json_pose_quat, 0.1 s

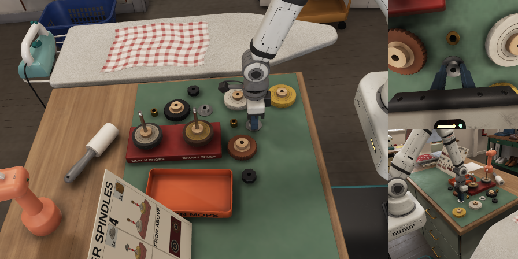R 475 -22 29, 0 0 -100, 1 -100 0, 27. Base. Camera 542 739 903, 10 -64 -76, -99 -3 -10
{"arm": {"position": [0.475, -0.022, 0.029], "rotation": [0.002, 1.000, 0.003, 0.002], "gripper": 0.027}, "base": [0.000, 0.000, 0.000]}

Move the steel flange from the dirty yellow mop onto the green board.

{"arm": {"position": [0.475, -0.022, 0.028], "gripper": 0.052}}
